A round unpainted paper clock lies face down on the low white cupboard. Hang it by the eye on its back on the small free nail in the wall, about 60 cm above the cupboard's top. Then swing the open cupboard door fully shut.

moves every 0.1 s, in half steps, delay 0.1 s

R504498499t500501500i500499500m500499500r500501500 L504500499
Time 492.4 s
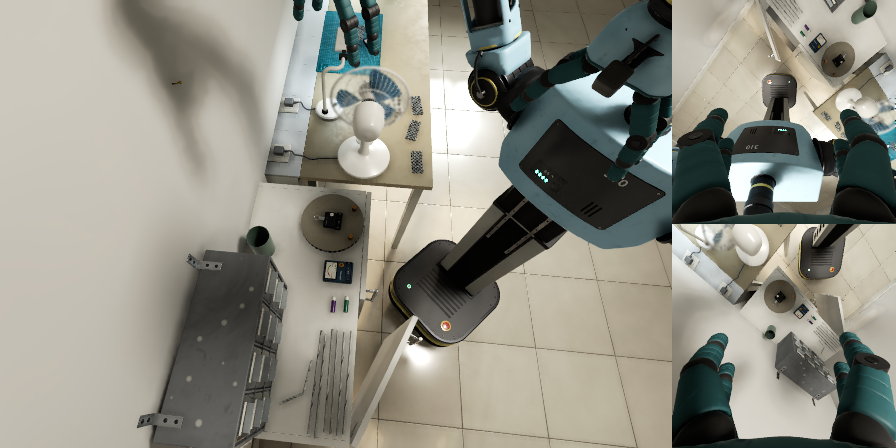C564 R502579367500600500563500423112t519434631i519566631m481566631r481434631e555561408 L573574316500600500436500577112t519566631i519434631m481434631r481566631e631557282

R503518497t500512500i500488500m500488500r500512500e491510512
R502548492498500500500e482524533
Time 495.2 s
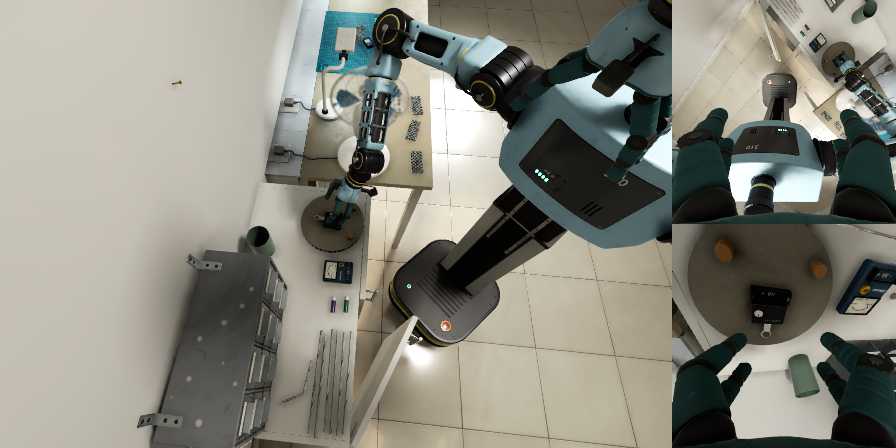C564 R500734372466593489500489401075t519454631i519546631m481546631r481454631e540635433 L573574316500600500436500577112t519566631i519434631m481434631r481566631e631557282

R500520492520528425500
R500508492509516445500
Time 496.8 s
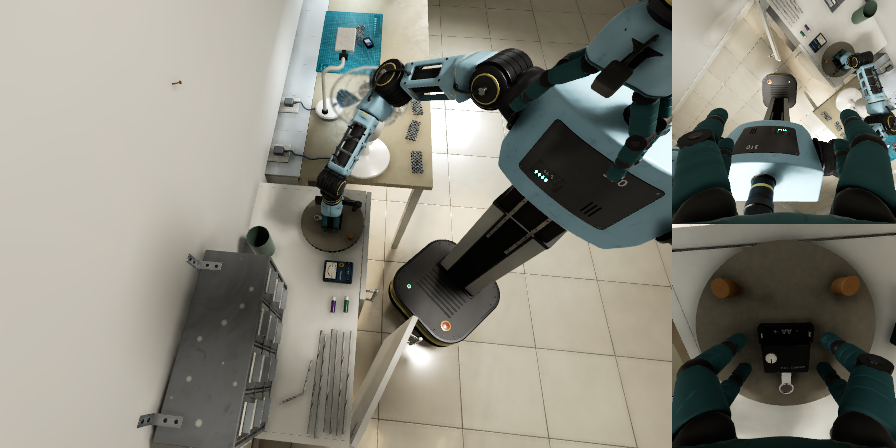C564 R499752373500600499485499401075t519454631i519546631m481546631r481454631e541655422 L573574316500600500436500577112t519566631i519434631m481434631r481566631e631557282

hold
hold
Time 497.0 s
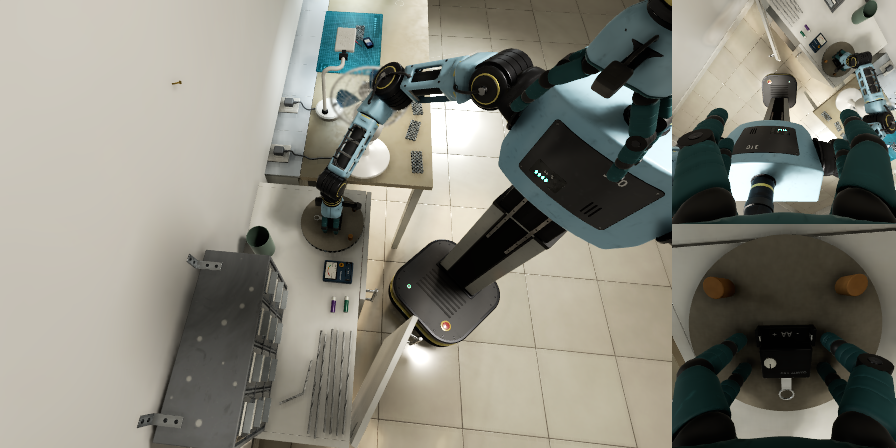C564 R499754373500600499485499401075t519454631i519546631m481546631r481454631e541656421 L573574316500600500436500577112t519566631i519434631m481434631r481566631e631557282

Rt500505500i500495500m500495500r500505500
hold
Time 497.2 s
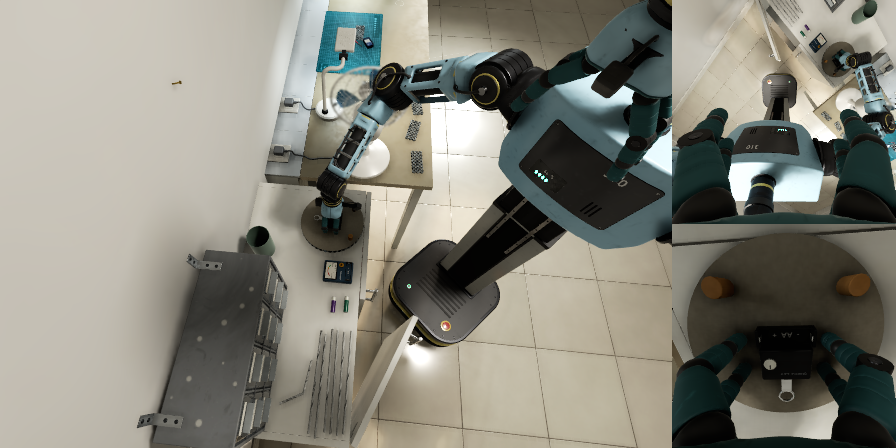C564 R499754373500600499485499401074t519455631i519545631m481545631r481455631e541657421 L573574316500600500436500577112t519566631i519434631m481434631r481566631e631557282

Rt500505500i500495500m500495500r500505500
Rt500505500i500495500m500495500r500505500
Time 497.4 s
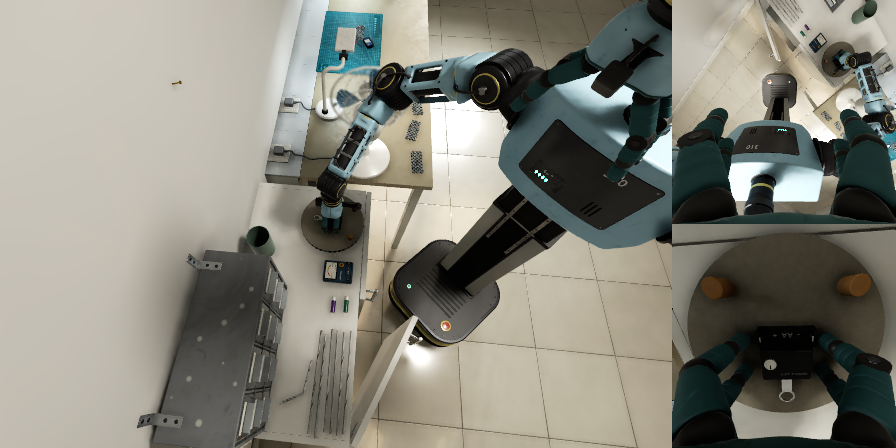C564 R499754373500600499485499401068t519458631i519542631m481542631r481458631e541657421 L573574316500600500436500577112t519566631i519434631m481434631r481566631e631557282

Rt500505500i500495500m500495500r500505500
Rt500505500i500495500m500495500r500505500
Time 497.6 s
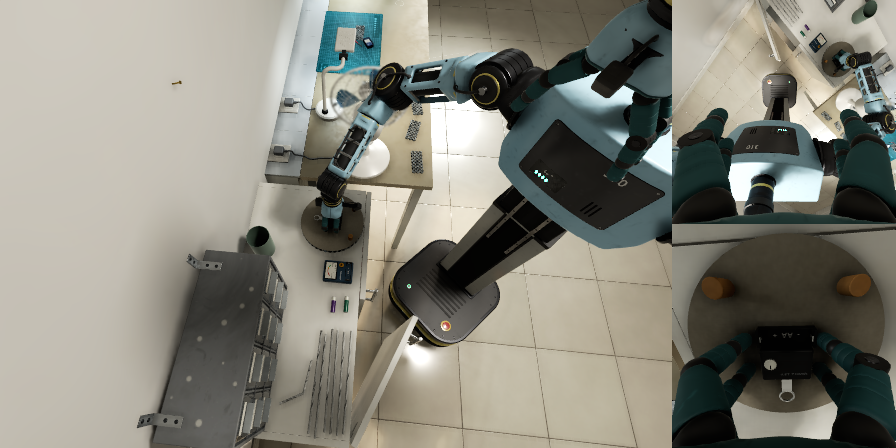C564 R499754373500600499485499401063t519461631i519540631m481540631r481460631e541657421 L573574316500600500436500577112t519566631i519434631m481434631r481566631e631557282

Rt500505500i500500501m500495500r500505500
Rt500505500i500501500m500495500r500505500
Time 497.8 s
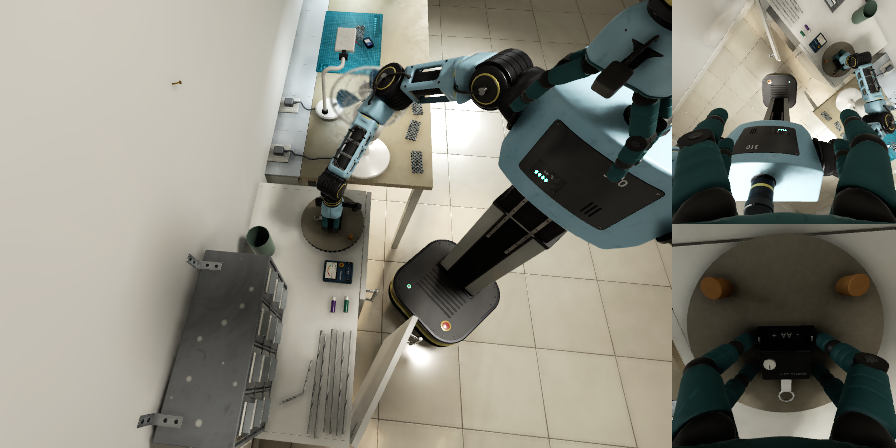C564 R499754373500600499485499401059t519463631i519539631m481537631r481463631e541657421 L573574316500600500436500577112t519566631i519434631m481434631r481566631e631557282

Rt500501500m500499500r500505500
Rr500505500
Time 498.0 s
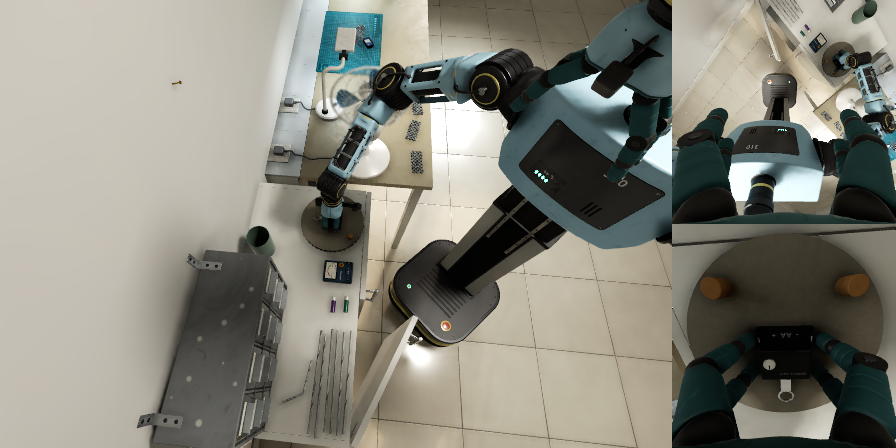C564 R499754373500600499485499401059t519465631i519540631m481537631r481466631e541657421 L573574316500600500436500577112t519566631i519434631m481434631r481566631e631557282

R502498499t500499500r500505500
Rt500503500i500495500m500495500
R502498499t500509499i500487499m500486499r500512498
Rt500514497i500479497m500479496r500519495
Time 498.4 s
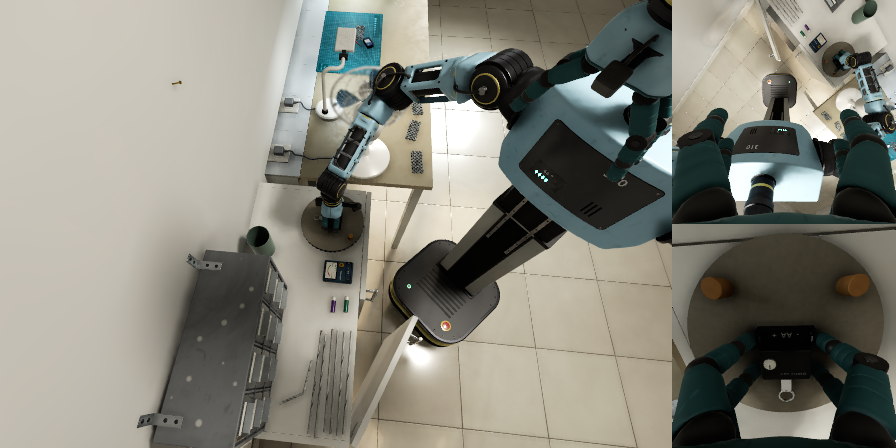C564 R499754373500600499485499401058t519465631i519539631m481537631r481468631e541657421 L573574316500600500436500577112t519566631i519434631m481434631r481566631e631557282

Rt500514498i500479497m500478496r500521495
Rt500513498
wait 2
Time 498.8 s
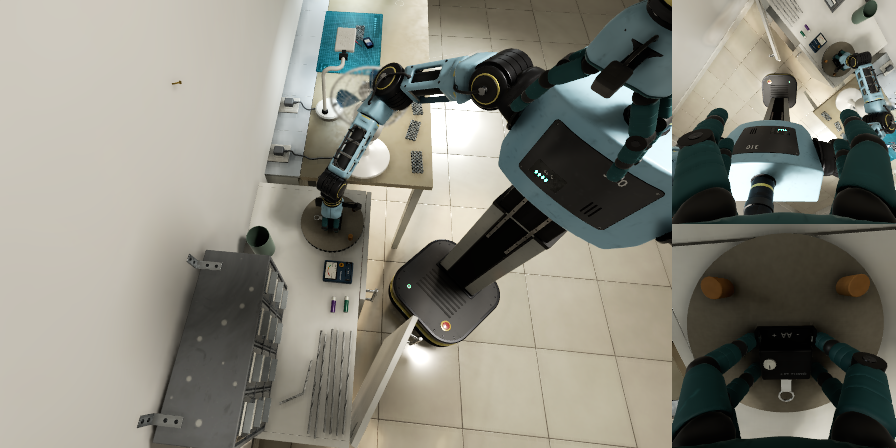C564 R499754373500600499485499401055t519466631i519537631m481535631r481469631e541657421 L573574316500600500436500577112t519566631i519434631m481434631r481566631e631557282

hold
hold
R504496499
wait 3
R504492501500504500500
R506488501500512500500
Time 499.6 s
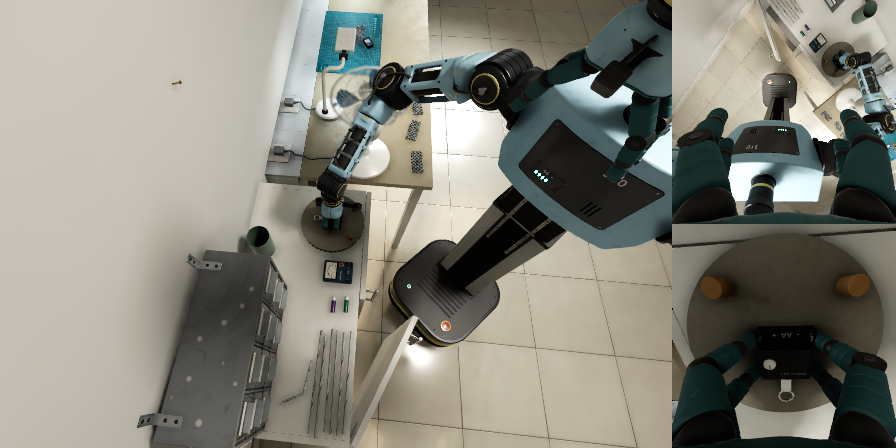C564 R499754373500600499485499401055t519466631i519537631m481535631r481469631e541657421 L573574316500600500436500577112t519566631i519434631m481434631r481566631e631557282

R510484502500534500500
R516486502500560500500
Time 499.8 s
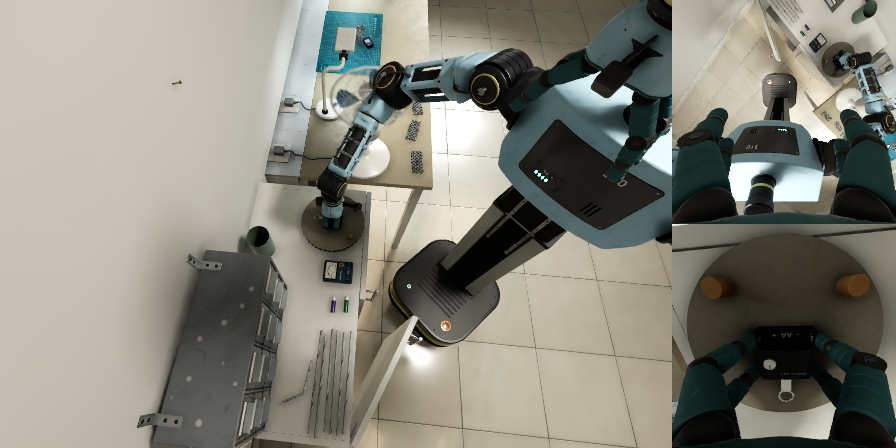C564 R499753373500600499482499402055t519466631i519537631m481535631r481469631e541656422 L573574316500600500436500577112t519566631i519434631m481434631r481566631e631557282

R522488503500584500500
R526492504500602500500
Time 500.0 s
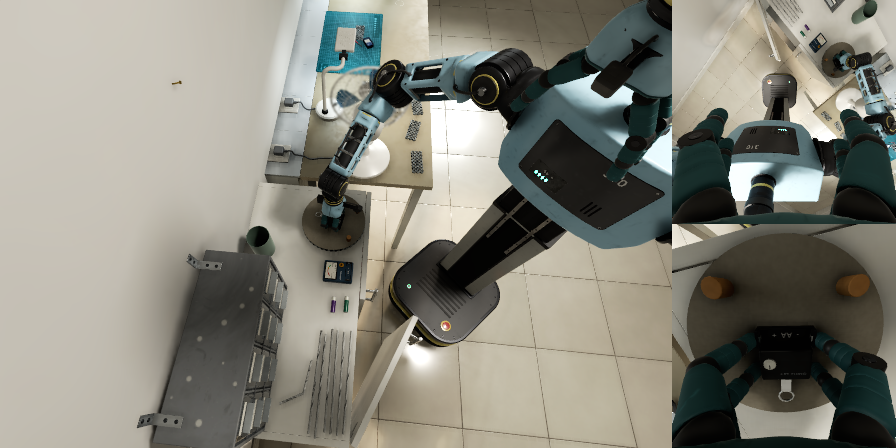C564 R500752373500600499465499406055t519466631i519537631m481535631r481469631e542656423 L573574316500600500436500577112t519566631i519434631m481434631r481566631e631557282

R526494504500612500500
R527496507500616500500
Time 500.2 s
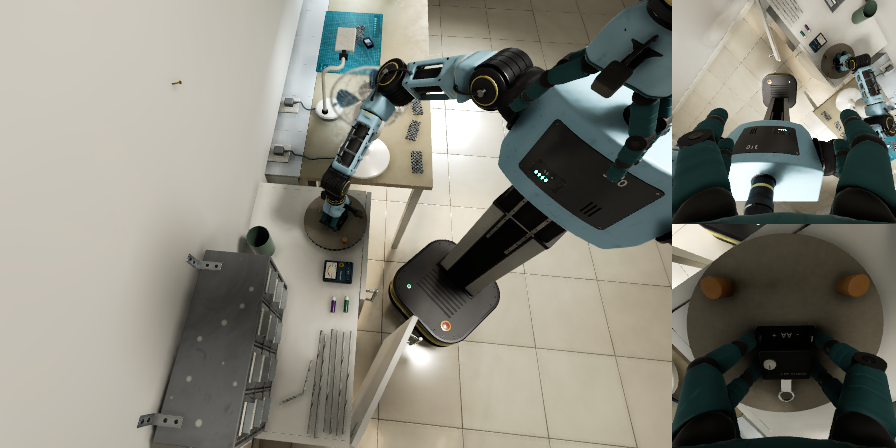C564 R502752374500600500441499420055t519466631i519537631m481535631r481469631e543656424 L573574316500600500436500577112t519566631i519434631m481434631r481566631e631557282

R528496505500618500500
R528498505500618500500
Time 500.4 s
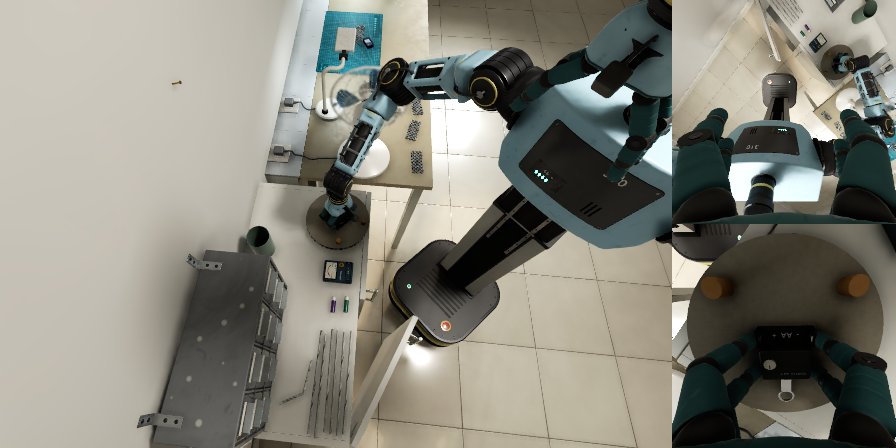C564 R504752374500600500418500442055t519466631i519537631m481535631r481469631e544656425 L573574316500600500436500577112t519566631i519434631m481434631r481566631e631557282

R528498505500620500500
R530498505500620500500
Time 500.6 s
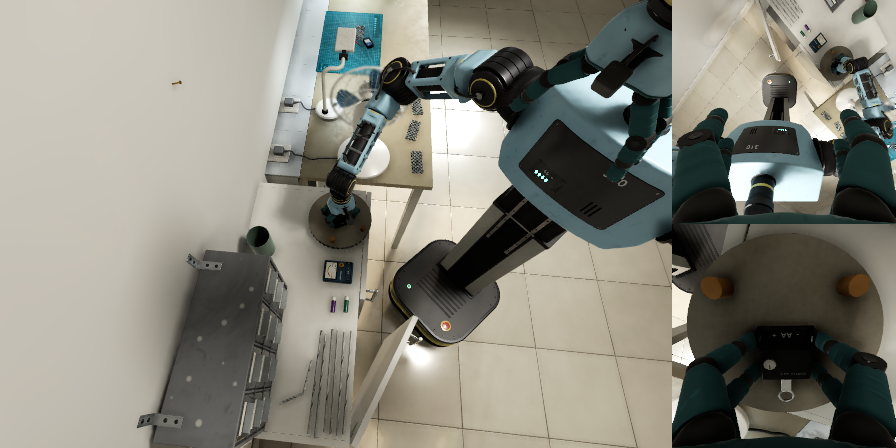C564 R507752374500600500402500480055t519466631i519537631m481535631r481469631e547657426 L573574316500600500436500577112t519566631i519434631m481434631r481566631e631557282

R530498505500620500500
R530498505500618500500
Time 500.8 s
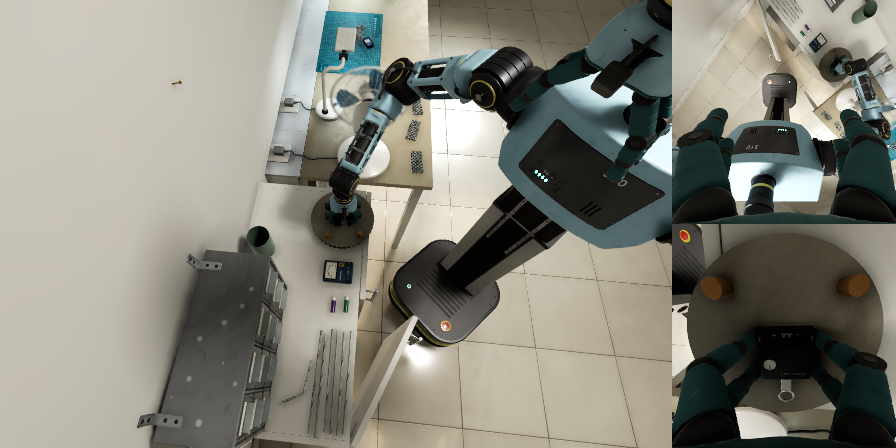C564 R508752375500600500400500504055t519466631i519537631m481535631r481469631e548658427 L573574316500600500436500577112t519566631i519434631m481434631r481566631e631557282

R528498505500618500500
R527496507502618500500
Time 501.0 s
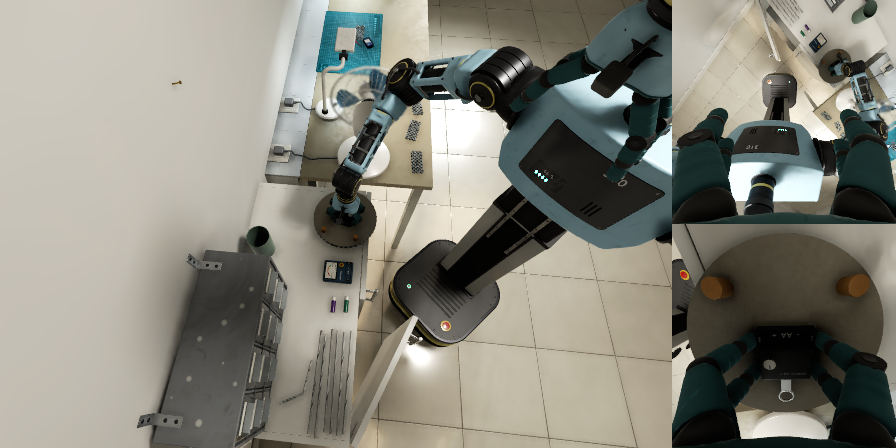C564 R510752375500600500407500536055t519466631i519537631m481535631r481469631e551659428 L573574316500600500436500577112t519566631i519434631m481434631r481566631e631557282

R528496505500620500500
R530498505500620500500
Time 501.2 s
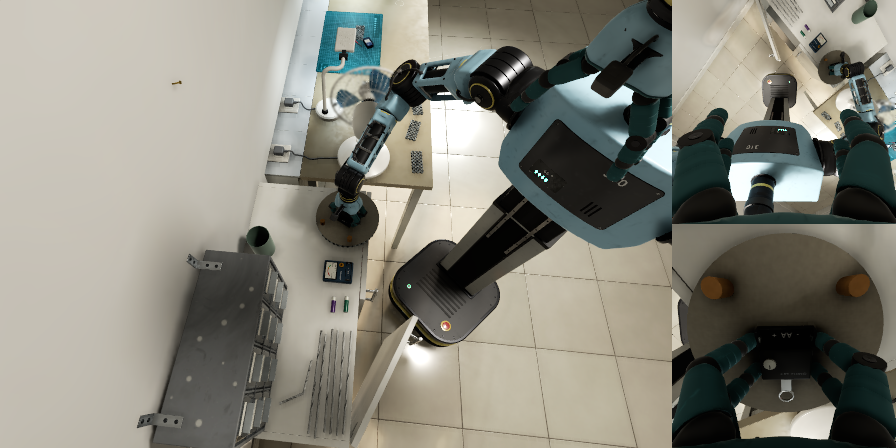C564 R512752376500600500423500564055t519466631i519537631m481535631r481469631e554661429 L573574316500600500436500577112t519566631i519434631m481434631r481566631e631557282

R529498507500620500500
R527498507502616500500
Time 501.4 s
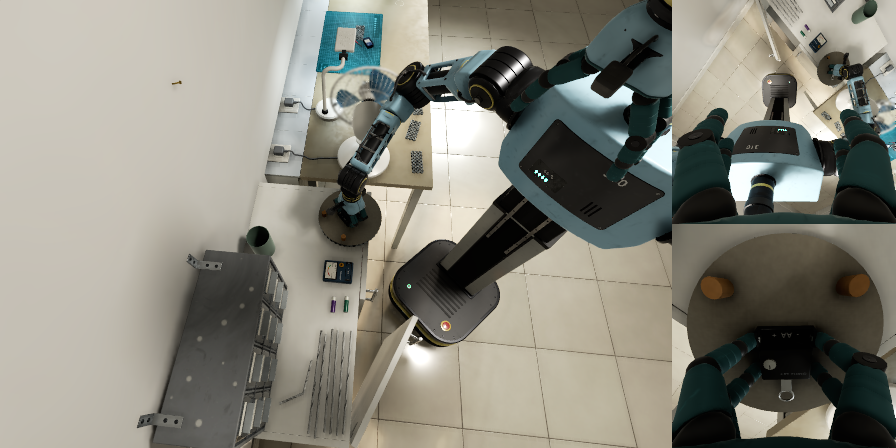C564 R514752376500600500448500585055t519466631i519537631m481535631r481469631e557663429 L573574316500600500436500577112t519566631i519434631m481434631r481566631e631557282

R523502506502602500500
R520506503502584500500e537524490
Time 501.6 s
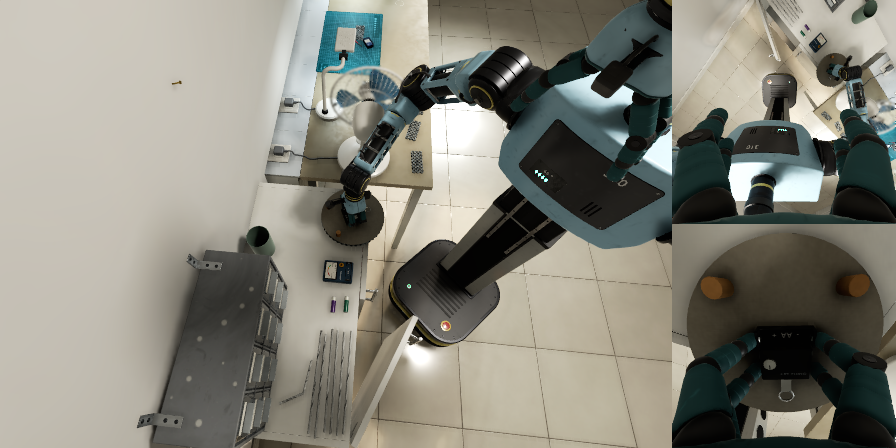C564 R516752376500600500477500597055t519466631i519537631m481535631r481469631e562665429 L573574316500600500436500577112t519566631i519434631m481434631r481566631e631557282

R516510504500556500500
R510510502500532500500
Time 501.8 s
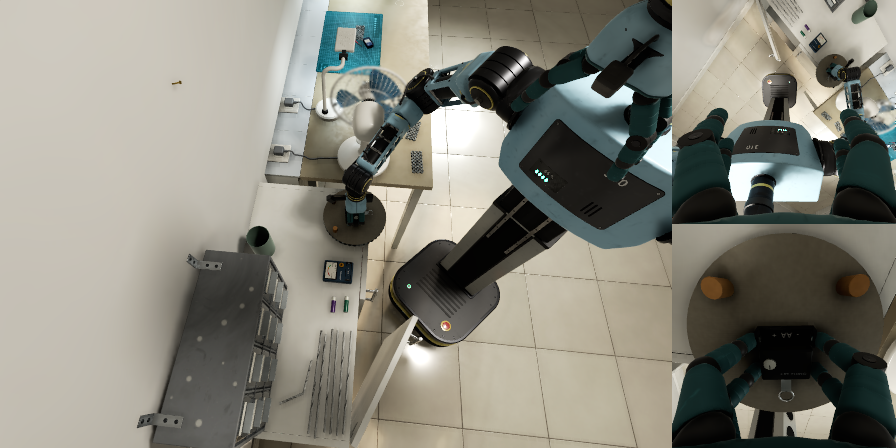C564 R518753377500600500504500600055t519466631i519537631m481535631r481469631e566668428 L573574316500600500436500577112t519566631i519434631m481434631r481566631e631557282

R506508501
hold
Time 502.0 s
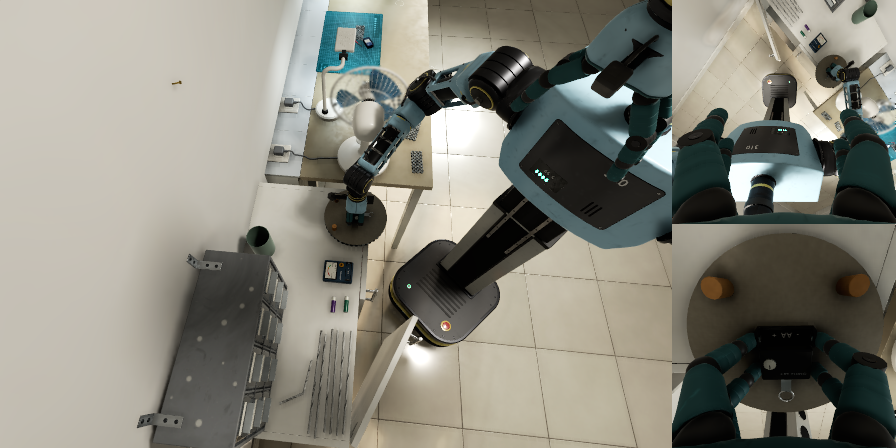C564 R518754377501600500509500600055t519466631i519537631m481535631r481469631e567669428 L573574316500600500436500577112t519566631i519434631m481434631r481566631e631557282

hold
hold
